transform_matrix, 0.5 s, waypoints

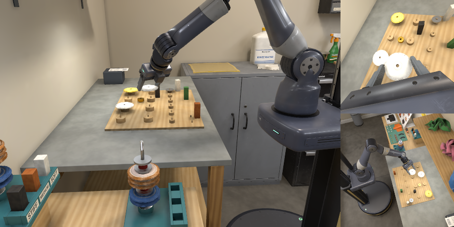R 583 -198 1021, 27 -59 -76, -91 -42 1, 73. Base. Camera 653 862 1302, -14 -92 -36, -99 15 -2
matrix: 0.322 -0.908 0.268 0.583 -0.688 -0.419 -0.592 -0.198 0.650 0.006 -0.760 1.021; gripper: 0.073
base: 0.000 0.000 0.000

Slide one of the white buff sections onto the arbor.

matrix: 0.597 -0.628 0.499 0.605 -0.475 -0.778 -0.412 -0.005 0.647 0.009 -0.762 1.039; gripper: 0.063
